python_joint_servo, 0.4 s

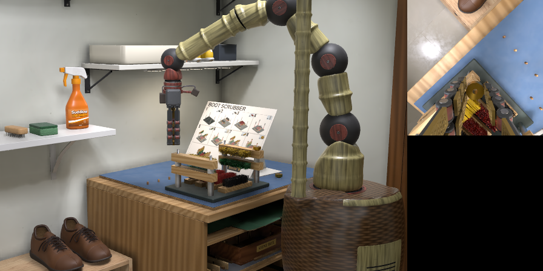R joints -49 10 22 87 -1 60 -23, 414 439 204, 1 -1 -100, 95 -30 1, 28. Torso joints 196. Base. Camera -1406 1107 541, 91 -39 -17, -40 -92 1
arm.servo_j([-0.856, 0.182, 0.384, 1.521, -0.011, 1.049, -0.405])
arm.gripper.move(0.028)
torso.move(0.196)
base.move(0.000, 0.000, 0.000)

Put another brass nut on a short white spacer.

arm.servo_j([-0.863, 0.146, 0.411, 1.578, -0.010, 0.998, -0.394])
arm.gripper.move(0.019)
